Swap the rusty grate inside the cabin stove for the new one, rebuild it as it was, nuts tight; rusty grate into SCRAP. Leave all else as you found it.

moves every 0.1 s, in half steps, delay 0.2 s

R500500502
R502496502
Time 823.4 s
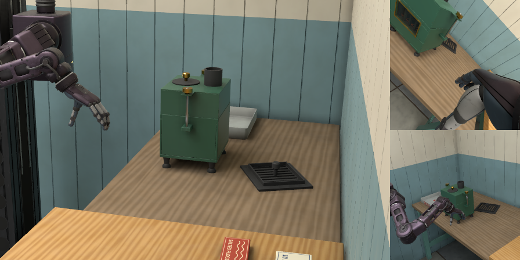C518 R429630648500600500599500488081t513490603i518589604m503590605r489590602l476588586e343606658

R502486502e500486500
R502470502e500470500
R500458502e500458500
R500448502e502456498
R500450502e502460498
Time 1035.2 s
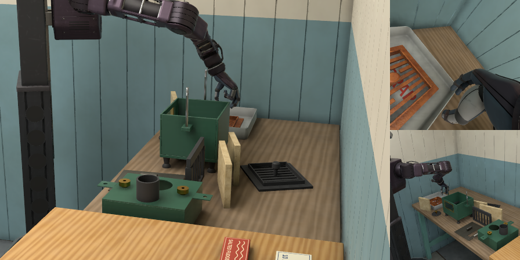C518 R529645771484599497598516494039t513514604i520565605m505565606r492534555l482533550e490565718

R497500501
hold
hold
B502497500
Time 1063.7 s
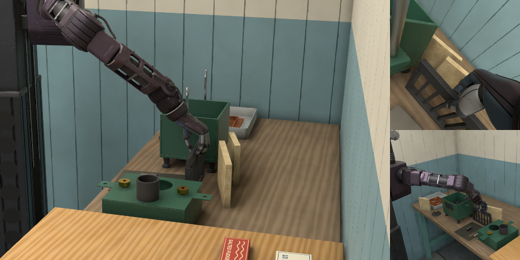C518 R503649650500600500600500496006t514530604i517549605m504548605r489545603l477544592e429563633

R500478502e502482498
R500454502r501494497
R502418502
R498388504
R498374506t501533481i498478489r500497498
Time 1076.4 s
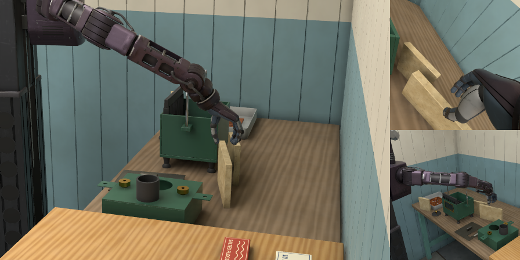C518 R523637641500600500598500520031t512518604i518561605m503561605r490561602l477563592e441563640

hold
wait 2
R500516504
R500534504
R500546504500498500500
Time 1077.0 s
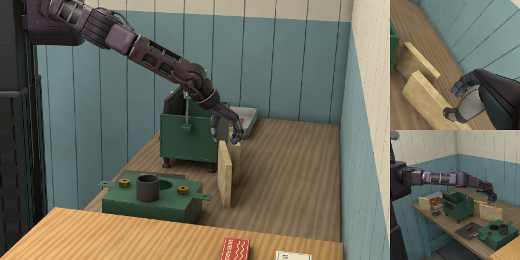C518 R523636641500600500598500520031t512518604i518561605m503561605r490561602l477563592e441563640

R498544502
R498540502
R498534502
R498520502
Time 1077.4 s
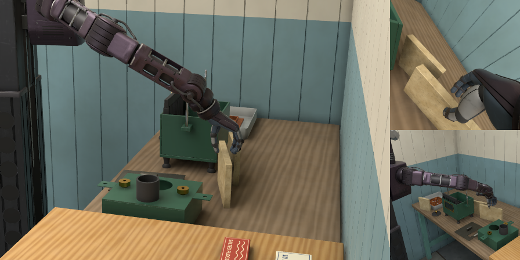C518 R523644641500600500598500521031t512518604i518561605m503561605r490561602l477563592e442569643

R498506502
hold
Rt500505500i500496500m500495500r500495500l500496500
hold
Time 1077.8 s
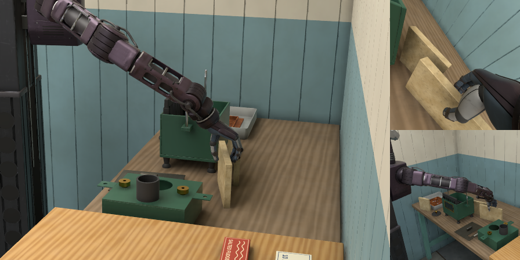C518 R523649641500600500598500521031t512518604i518561605m503561605r490561602l477563592e443573645

Rt500505500i500495500m500495500r500495500l500496500
Rt500504500i500495500m500495500r500495500l500495500
Rt500504500i500495500m500495500r500495500l500495500
Rt500504500i500501500m500495500r500495500l500494500
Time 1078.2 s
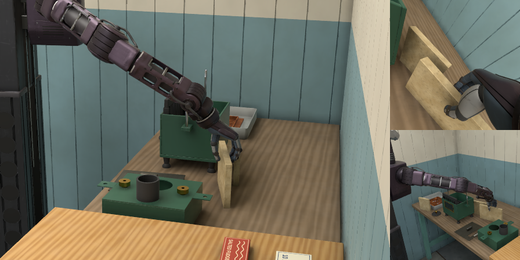C518 R523649641500600500598500521021t512523604i518556605m503555605r490556602l477559592e443573645

Rt500502500i500502500m500495500r500495500l500494500
Rt501506498i500495499m500498499r500495500l500494500
Rt502518494i500488497m501495497
Rt503528487i499483494m501492495r500496498
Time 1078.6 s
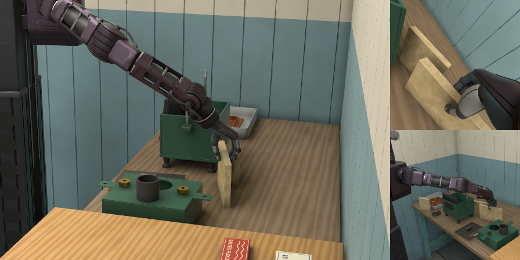C518 R523649641500600500598500521017t512525605i518556605m503552606r490551602l476553592e443573645

Rt503531486i499484494m500491496r500495498
Rt503530486i499483494m500491496
hold
hold
Rr501494498
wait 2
R500476502
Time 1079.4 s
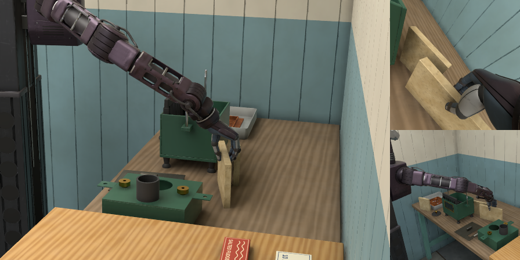C518 R523649641500600500598500521012t513527604i517553605m503551605r489549603l476549592e443573645

R500450502
R500414502
R498384504e480424468
R496372504e480420472
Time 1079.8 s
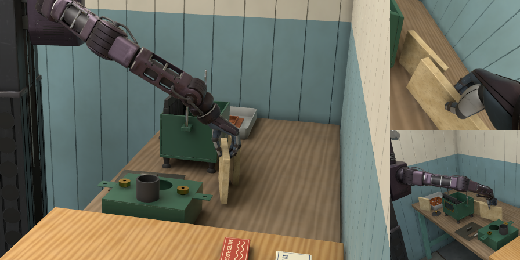C518 R523644641500600500598500521012t514527604i517553606m503551605r490548602l476549592e442570643

R498372504
R498376506
R497378514t501529486i499482493
R493386536500498500500
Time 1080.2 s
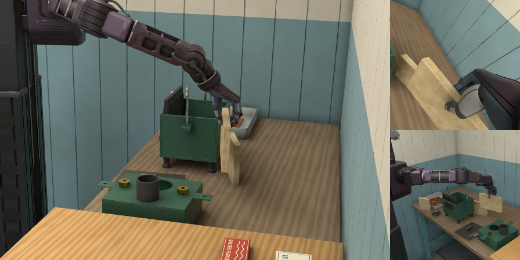C518 R523621641500600500598500521012t514527604i517553606m503551605r490548602l476549592e438556638

R485402559
R481428585500496500500e488462497
R476454602500494500500e498468502
R475478612500494500500t499529486i501481492
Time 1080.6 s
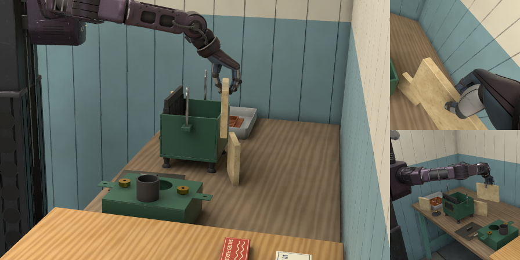C518 R521601649500600500598500521012t514527604i516553606m503551605r490547602l476549592e434547635

R473490614500494500500
R471496616500494500500
R471496618502494500500
R471494616502492500500e530484522
